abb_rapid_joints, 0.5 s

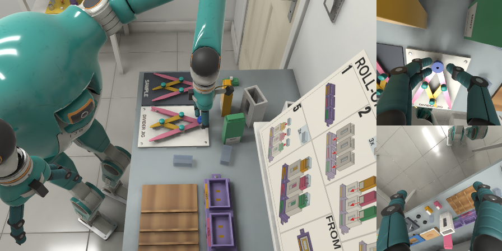R joints 23 127 32 121 133 -92 -40, 340 -278 210, 0 0 -100, 0 100 0, 126, tips 0 -75 146, 12 74 147, -12 74 147. L joints 130 71 -99 116 -75 76 14, 455 172 44, -1 1 -100, 59 -81 -2, 27, tips 0 23 146, 12 -22 147, -12 -22 147. Torso joints 387. Base. Camera 707 -352 823, -29 50 -81, 87 49 -1
T_ROB_R: MoveAbsJ [23.0,126.6,32.4,121.2,133.2,-91.7,-39.9], vmax, fine, tool0;
T_ROB_R: g_MoveTo 126.1;
T_ROB_R: Set_thumb [0.0,-74.9,145.6];
T_ROB_R: Set_index [11.5,73.6,146.7];
T_ROB_R: Set_middle [-11.5,73.6,146.7];
T_ROB_L: MoveAbsJ [129.8,71.2,-98.8,116.0,-74.8,75.6,13.8], vmax, fine, tool0;
T_ROB_L: g_MoveTo 27.4;
T_ROB_L: Set_thumb [0.0,22.7,145.5];
T_ROB_L: Set_index [11.5,-21.7,146.5];
T_ROB_L: Set_middle [-11.5,-21.8,146.7];
Set_torso [386.6];
Set_base [0.0,0.0,0.0];

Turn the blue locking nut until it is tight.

T_ROB_L: MoveAbsJ [133.0,71.8,-103.3,115.9,-72.9,72.7,76.1], vmax, fine, tool0;
T_ROB_L: Set_thumb [0.0,22.4,145.6];
T_ROB_L: Set_middle [-11.5,-21.9,146.6];
